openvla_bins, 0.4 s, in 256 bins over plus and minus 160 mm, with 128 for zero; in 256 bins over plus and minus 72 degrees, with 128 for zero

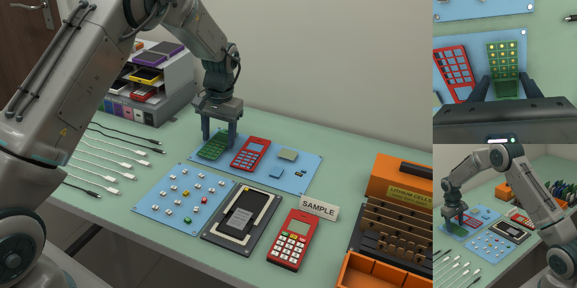R 5 -12 1008, -1 83 56, -88 -27 38, 61. Base. Camera 588, 0 -82 -57

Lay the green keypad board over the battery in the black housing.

128 129 129 128 128 128 117 128 128 128
